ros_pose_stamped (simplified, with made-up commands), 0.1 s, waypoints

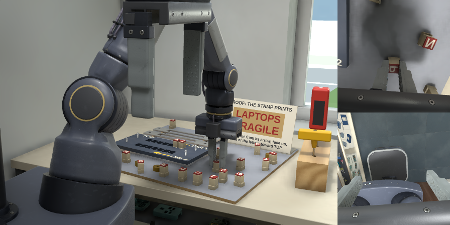R 364 -98 337, 0 0 -100, 0 -100 0, 110. L 216 511 36, 0 0 -100, 100 -6 0, 16. Base. Camera 553 -505 427, -41 88 -24, 90 43 1
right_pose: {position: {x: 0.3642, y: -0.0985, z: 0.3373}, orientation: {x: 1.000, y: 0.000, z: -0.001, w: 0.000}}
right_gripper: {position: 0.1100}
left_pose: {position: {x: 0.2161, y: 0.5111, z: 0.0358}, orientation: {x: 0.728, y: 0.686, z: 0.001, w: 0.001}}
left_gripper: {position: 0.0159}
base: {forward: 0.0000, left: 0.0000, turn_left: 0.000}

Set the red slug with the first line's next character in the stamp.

right_pose: {position: {x: 0.3634, y: -0.0986, z: 0.3376}, orientation: {x: 1.000, y: 0.000, z: -0.001, w: 0.000}}
left_pose: {position: {x: 0.2161, y: 0.5111, z: 0.0458}, orientation: {x: 0.727, y: 0.687, z: 0.001, w: -0.001}}
left_gripper: {position: 0.0069}
